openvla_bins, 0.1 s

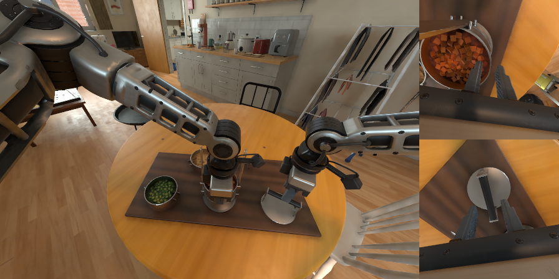R 232 153 415, 0 77 63, -51 55 -67, 41. L 30 159 402, 1 76 64, -9 64 -76, 24. Base. Camera 497, 0 -77 -63

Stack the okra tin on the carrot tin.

128 128 128 128 128 128 95 128 127 127 128 128 128 56 128 128 128
